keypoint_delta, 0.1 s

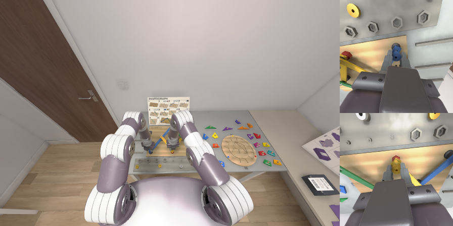R 22 901 414, 0 100 0, -99 0 -11, 24. L -168 913 412, 0 100 1, -95 -1 32, 24. Base. Camera 977, 0 74 67, 100 0 0

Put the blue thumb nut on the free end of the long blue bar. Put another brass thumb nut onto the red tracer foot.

R499499500477500501525500504 L500499500523501492478500507 B500500500
